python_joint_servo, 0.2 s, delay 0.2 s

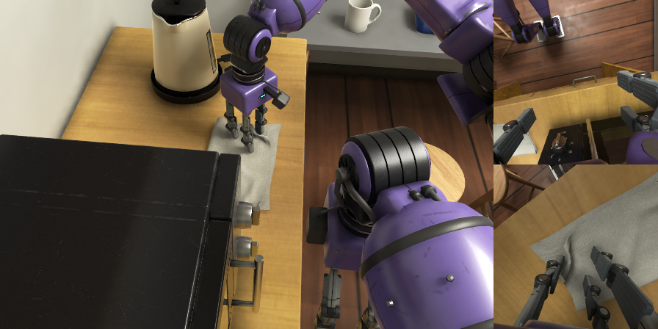R joints 144 78 -113 109 107 -73 98, 568 -199 24, -3 -4 -100, 71 71 -5, 41. L joints 128 98 -63 134 120 -99 69, 406 210 167, 0 0 -100, 0 100 0, 128. Torso joints 314. Camera 515 506 756, 5 -64 -77, -100 -10 1
right.servo_j([2.515, 1.353, -1.981, 1.904, 1.869, -1.280, 1.717])
right.gripper.move(0.041)
left.servo_j([2.241, 1.710, -1.102, 2.336, 2.090, -1.721, 1.207])
left.gripper.move(0.128)
torso.move(0.314)

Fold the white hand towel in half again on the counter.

right.servo_j([2.502, 1.297, -1.974, 1.850, 1.889, -1.301, 1.712])
right.gripper.move(0.024)
left.servo_j([2.240, 1.709, -1.102, 2.335, 2.090, -1.721, 1.207])
